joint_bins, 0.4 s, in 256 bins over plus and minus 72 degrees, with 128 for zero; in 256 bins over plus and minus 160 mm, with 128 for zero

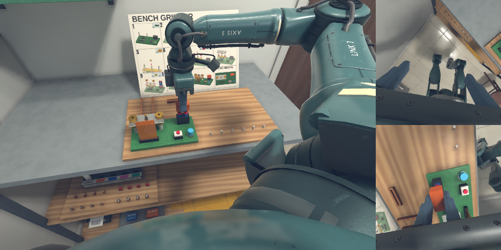R joints 110 65 -110 111 -82 85 -16, 420 -309 105, 0 0 -100, -87 50 0, 22. L joints 147 40 -114 101 134 -98 55, 376 179 340, 0 0 -100, 0 -100 0, 110. Torso joints 333. Base. Head -40 46. Camera 91 -52 442, 53 -45 -72, -65 -76 0

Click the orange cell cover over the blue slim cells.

128 128 128 128 128 128 128 0 128 128 128 128 128 128 128 255 128 128 128 128 128 128
